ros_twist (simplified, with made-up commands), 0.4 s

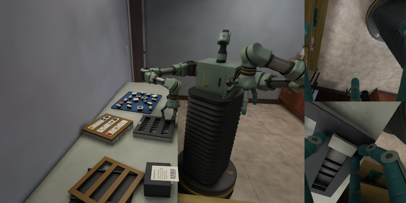R 388 -117 63, 0 -3 -100, -54 84 -3, 41, tips 0 -59 146, 12 7 147, -12 6 146. L 356 280 295, 0 0 -100, 0 -100 0, 142, tips 0 82 147, 71 -41 147, -71 -41 147. Base. Camera 1165 514 658, -62 -66 -43, -72 69 -1

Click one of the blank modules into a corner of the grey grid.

right_twist: {linear: {x: 0.019, y: -0.029, z: 0.019}, angular: {x: 0.08, y: -0.01, z: -0.02}}
right_gripper: {position: 0.041}
right_thumb: {thumb_x: 0.000, thumb_y: 0.000, thumb_z: 0.000}
right_index: {index_x: 0.000, index_y: 0.000, index_z: 0.000}
right_middle: {middle_x: 0.001, middle_y: 0.003, middle_z: 0.001}
left_twist: {linear: {x: 0.000, y: 0.000, z: 0.000}, angular: {x: 0.00, y: 0.00, z: 0.00}}
left_gripper: {position: 0.142}
left_thumb: {thumb_x: 0.000, thumb_y: 0.000, thumb_z: 0.000}
left_index: {index_x: 0.000, index_y: 0.000, index_z: 0.000}
left_middle: {middle_x: 0.000, middle_y: 0.000, middle_z: 0.000}
cmd_vel: {linear: {x: 0.000, y: 0.000}, angular: {z: 0.000}}
